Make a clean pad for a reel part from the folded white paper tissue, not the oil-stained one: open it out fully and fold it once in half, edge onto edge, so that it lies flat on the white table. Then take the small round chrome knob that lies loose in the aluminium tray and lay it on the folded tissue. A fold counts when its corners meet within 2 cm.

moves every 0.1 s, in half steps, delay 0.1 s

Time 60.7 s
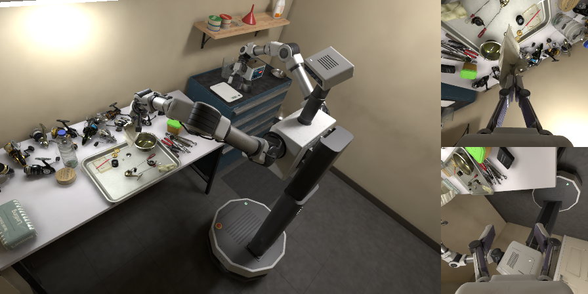C544 R563713606481570431581551529074e622638592 L441707485470586540406480472001e515633413

R503522460465520501497 L583500606532448450500
R501520464465522501500 L584500599529448449500
R501516466467522502497 L582498597525446447500
R502516468468522500500 L582498592521444446500
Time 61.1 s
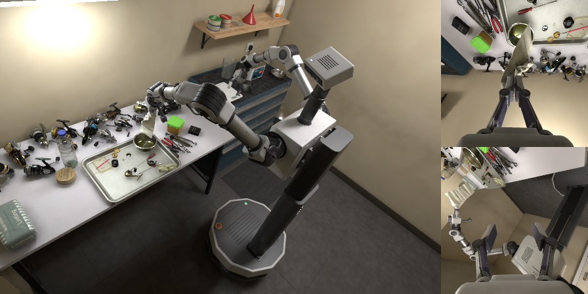C544 R562718598470552420583556505068e622641595 L457707506482586548422517440001e517625428

R503516471468522500497 L583500589517444445500
R501514475468524498500 L585500585515442446500
R502514477468524498497 L585500580511442444500
R502514479468524498500 L582498577509440443500
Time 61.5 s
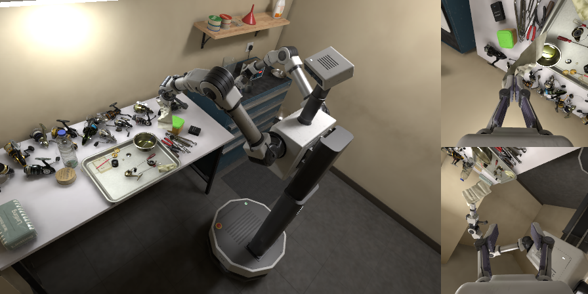C544 R562721593457534417582554480062e623644598 L473708523493585552463546419001e523618445

R503512482469526497497 L579498572506440442500
R501512486470526495500 L580500570503438443500
R503514488470526495497 L579500567501436442500
R504516491472526495500 L578498565497434443500
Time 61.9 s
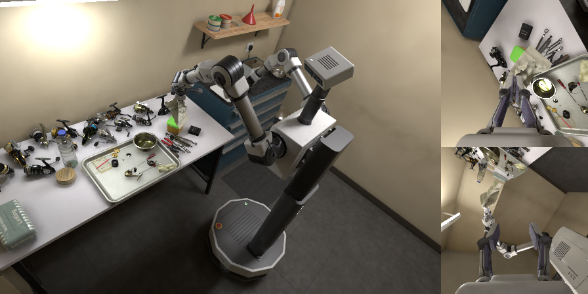C544 R562724589443518420577544455056e624648601 L489708537503585553518552416001e531614461

R505516493472528494497 L574498563494434444500
R504516495472528494500 L573498561492432443500
R505518498473528492497 L572500558491430445500
R507520498473528492500 L569500555489428446500
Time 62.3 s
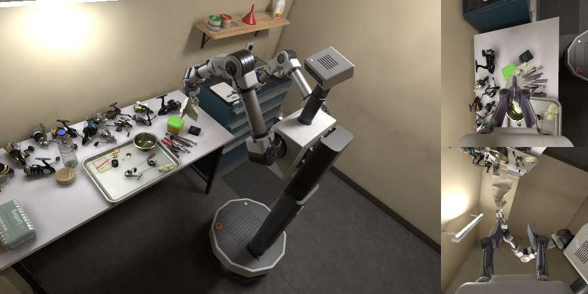C544 R562728589427505431567528431049e626653604 L505707551511585551575527440001e544612479

R509522499474528490500 L566500552486430447500
R511520500478528491500 L561500547487432452500
R510520502480526490496 L555500541486436458500
R510518502482522491500 L547498533488444465500
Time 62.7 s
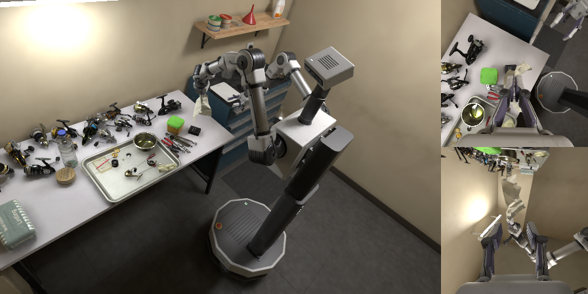C544 R564732589417500444555513418046e627656606 L516708559515586549597498475001e553613488

R508516501484518492500 L540498529488452470500
R506512500488514493500 L530500522492460476500
R504510500491510494500 L521500517495468481500
R505506498 L512500507496482488500
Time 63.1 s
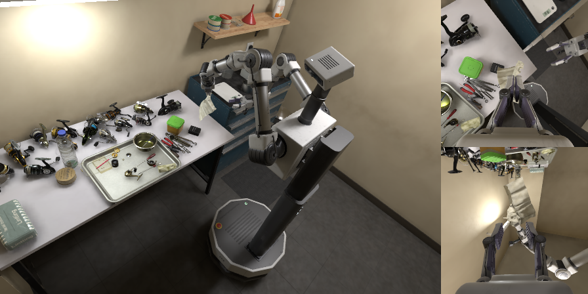C544 R565735590411500455545502411045e627658608 L523708565516587548597478508001e561614495

R503502497498502499500 L506498500
hold
hold
hold
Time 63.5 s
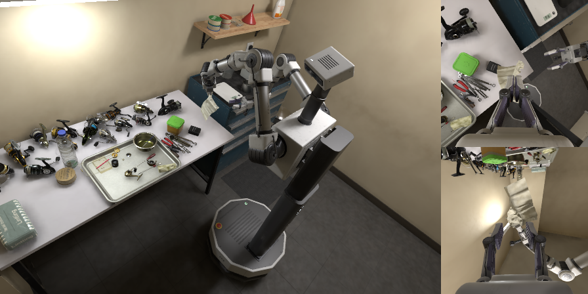C544 R566736590410500456544500410045e628659608 L524708566516587547596475513001e563614496

hold
hold
R500496496 L498500495
L496500494
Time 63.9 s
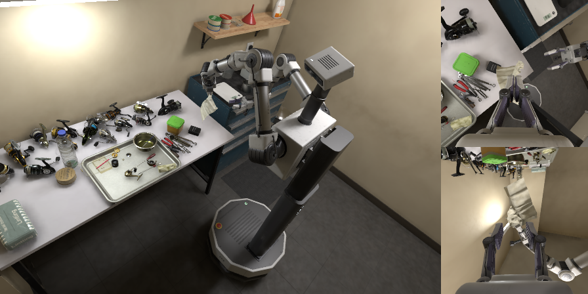C544 R566736590410500456544500410045e628659608 L524708566516587547596475513001e563614496

R500496496
L500500496
hold
hold
hold
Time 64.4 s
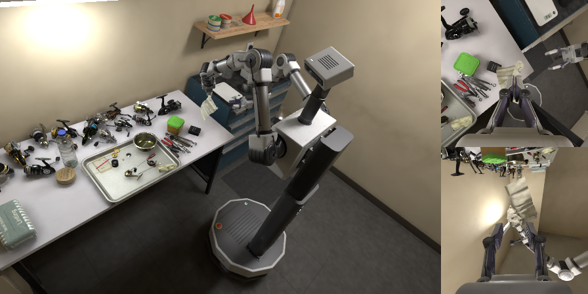C544 R566736590410500456544500410045e628658608 L524708566516587547596475513001e562615496

hold
hold
hold
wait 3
R484512492502502511496
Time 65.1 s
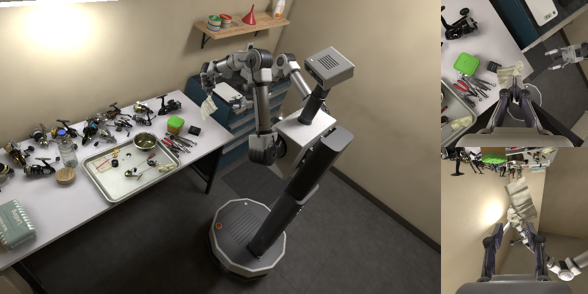C544 R566736590410500456544500410045e628658608 L524708566516587547596475513001e562615496

R466526487506506522493
R453538484506506528500
R453536484507506531500
R457536483505506530500
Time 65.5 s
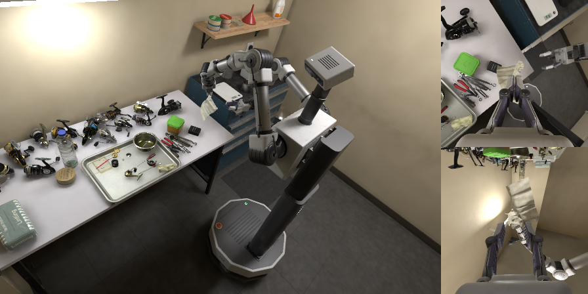C544 R560740588410490458541507409038e618667605 L524708566516587547596475513001e562615496

R457536483505508530495
R457534483506508528500
R455532482506508528500
R454518480505506521500
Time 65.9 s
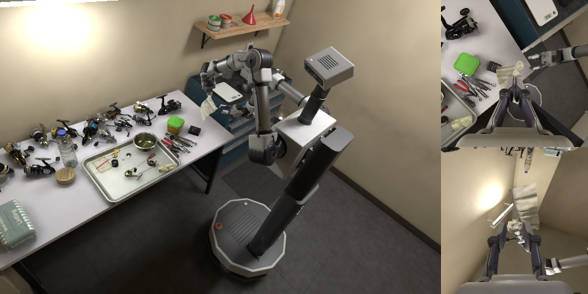C544 R551747585412474461535519408033e607684598 L524708566516587547596475513001e562614496

R451504477503504514500
R457490479
R466488482
R480490490
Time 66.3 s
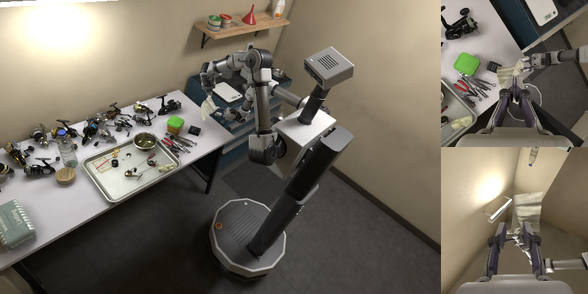C544 R542749581414465462531525408033e601691591 L524708566516587547596475513001e562614496

R493494495
hold
hold
hold
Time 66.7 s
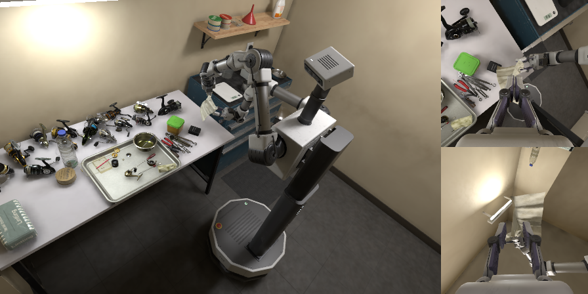C544 R539748580414465462530525408033e599690589 L524708566516587547596475513001e562614496

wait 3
R503498499500500500467
hold
hold
R501498498
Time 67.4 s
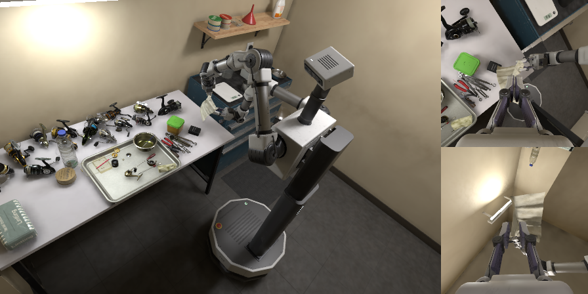C544 R539748580414465462530524408008e599690589 L524708566516587547596475513001e562614496

hold
hold
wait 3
R519502505508498486500 L507512492513506499500
R535504514513496473500 L511528487527510498500
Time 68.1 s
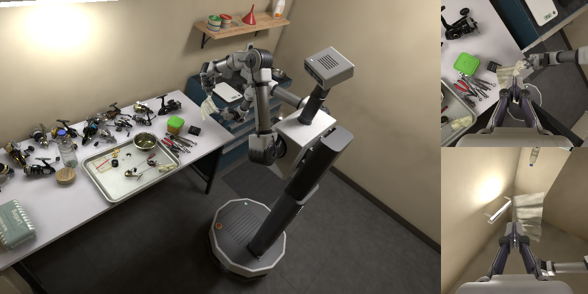C544 R540749581413468462531525408002e600689590 L524709565517585549596474511001e561614495

R544504519516494463500 L513536484533514498500
R542502519516492463500 L513536484533514498500
R542498519517492462500 L513536484533514498500
R540496518517494462500 L510538485533514498500
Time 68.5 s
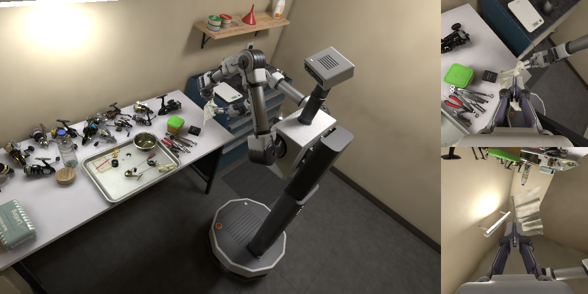C544 R547749584410491457540526412002e606679596 L526715563523574563596472497001e555616493

R539492515517494462500 L512538485533514498500
R538492513517492462500 L512538485535514499500
R534490511517492462500 L512538485535514499500
R533490509516494463500 L512538485533514498500
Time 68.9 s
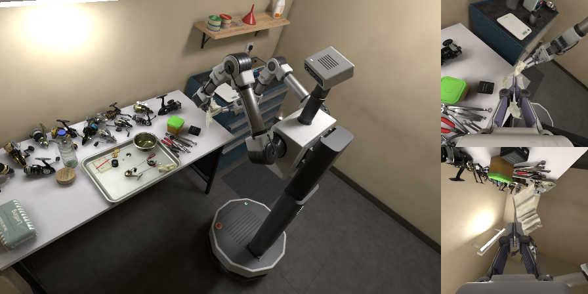C544 R555748587413519454550524417002e615663601 L528723560531557576595473482001e542622493

R532490506517494462500 L514540486534516496500
R533490504517494462500 L518540488534516496500
R532490506517492462500 L520544488535514499500
R533490504517492462500 L521544489535514499500
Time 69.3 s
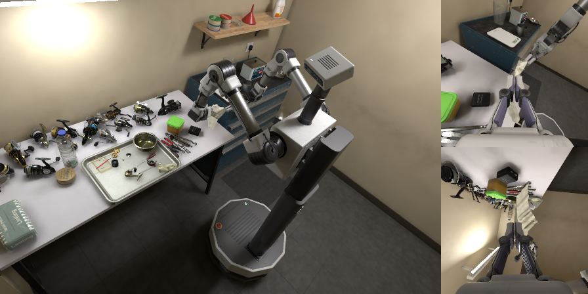C544 R561747589423545454558519421002e621649599 L531731558540538584591477467001e529634493

R532488502517494462500 L521546489533514498500
R529486498517494462500 L521544489534514496500
R526486495517494462500 L522546487534514496500
R522486494517494462500 L521544489533514498500
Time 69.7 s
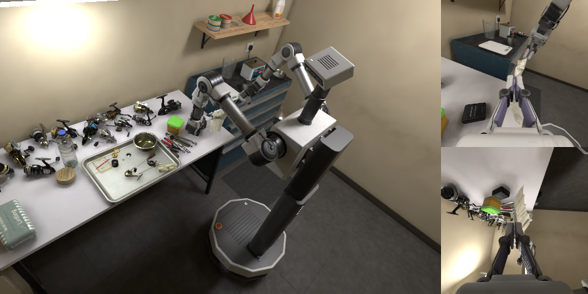C544 R567745589439567458566512426002e624637593 L535741556548517586587485454001e519652497

R519488490516494463500 L521546489533514498500
R517488489516494463500 L521544491533514498500
R515492489512494470500 L518536492529512498500
R510494491509496478500 L513526494520508499500
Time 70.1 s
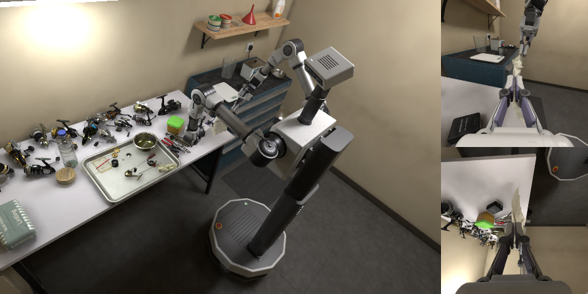C544 R571742588462585465571503429002e619627579 L539751555557495582582496442001e515675502

R507496494505498487500 L510514495511504500500
L505504498
hold
hold
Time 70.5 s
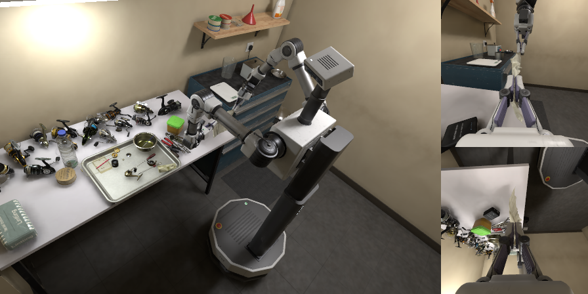C544 R571742587467588467571500430002e618626576 L540753554559491580581499441001e515679503

hold
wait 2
R503500499 L502498501
hold
hold
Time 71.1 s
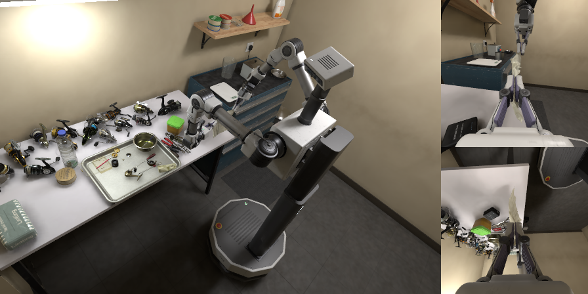C544 R571742587467588467571500430002e618626576 L540753554559491580581499441001e515679503

L503498499
hold
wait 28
R501520503498502499500 L501522498486498503500
R497540507497504497500 L500546500473496509500
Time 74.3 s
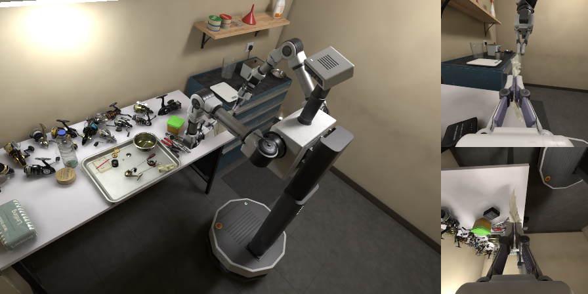C544 R571742587467588467571500430002e618626576 L540753554559492580581499441001e516679503

R496552511497504497500 L501562503464494510500
R493552512497504497500 L500562504461492511500
R493550512498506495500 L501558503462492509500
R493548512498506495500 L501552503463490507500
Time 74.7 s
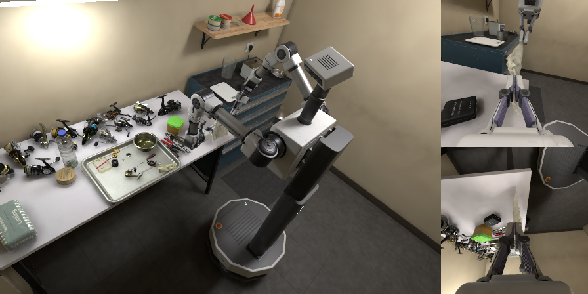C544 R570754590469588465569495428002e613636582 L540766555554517582584489447001e516678504

R491546512498508493500 L501546503464486503500
R489548513497508492500 L501544503465482501500
R486546514497508490500 L501542503465480501500
R486546514497508490500 L501540503466480499500
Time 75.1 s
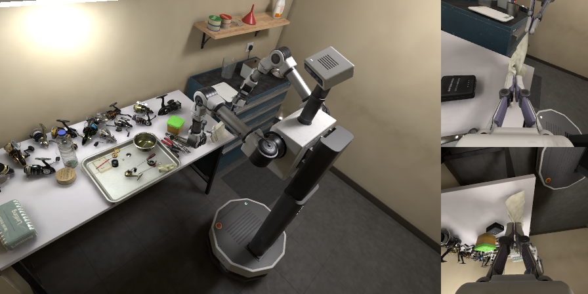C544 R568763592472589464565491425002e610643585 L540775556546535581589479458001e519677507

R487542512497508490500 L501534503467478496500
R489538511498508489500 L501528503469476490500
R490530509500508489500 L501522503475476486500
R491528507501508487500 L501520503477474482500
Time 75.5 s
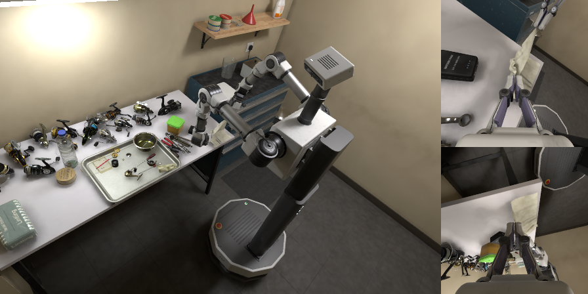C544 R565771595477590464560484422002e606652587 L540782557536551578592468478001e524675511

R489526506501510487500 L502518501479474481500
R490526509501510487500 L502516501480472479500
R490524509503510488500 L502514501480472479500
R490524509503508488500 L501514503480472479500
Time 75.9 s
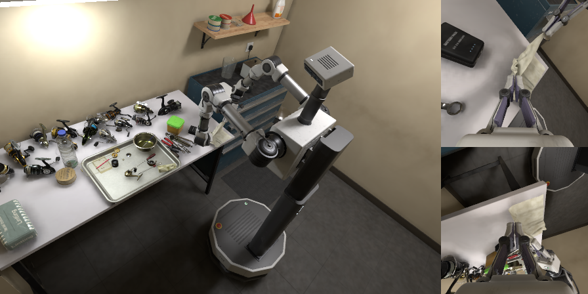C544 R562777597483592465553479418002e603659587 L540786557530557576589454500001e527676514

R491524507501506486500 L501512503481476477500
R491522505498506484500 L501510503482476476500
R491522505498504484500 L499508502483476472500
R493522506498502484500 L499506502483478472500
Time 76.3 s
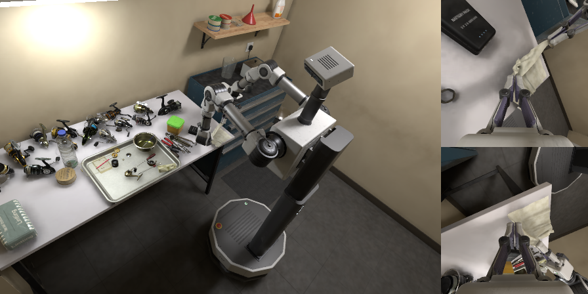C544 R560782599491593465547474416002e601666587 L540788558526563573578442522001e530675516

R494522504498502484500 L500506500484478470500
R494520504496502483500 L502504501485478473500
R494520504496502483500 L501506503486478471500
R494520504498502484500 L499506502485480473500
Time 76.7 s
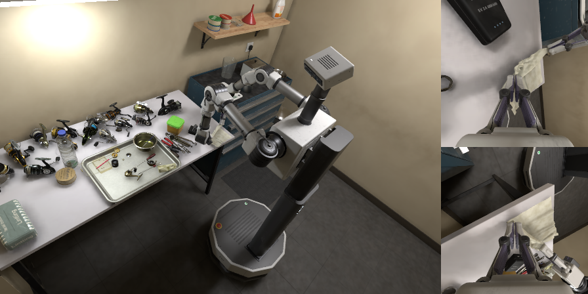C544 R559786600501593463543466416002e599675587 L539790559528565570560431540001e530676516

R496516505499502487500 L500504500488482476500
R497512501500502489500 L500502500491486484500
L501500498495492491500
hold
